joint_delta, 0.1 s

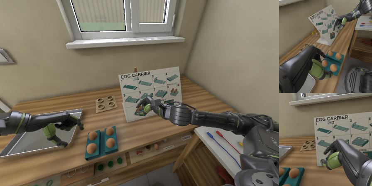R joints 53 63 -60 141 25 -59 110, 439 -113 143, 31 65 -69, 95 -25 19, 9, tips 15 29 124, 15 64 125, 6 43 74, -10 41 66, -21 39 60. L joints 64 72 -51 126 105 -64 16, 360 170 167, -24 -32 -92, -75 66 -3, 36, tips 15 -11 125, 15 -82 126, 7 -43 74, -10 -41 65, -21 -39 59. Torso joints 336. Base. Camera 104 -24 519, 76 -22 -61, -28 -96 0

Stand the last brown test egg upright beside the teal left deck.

done
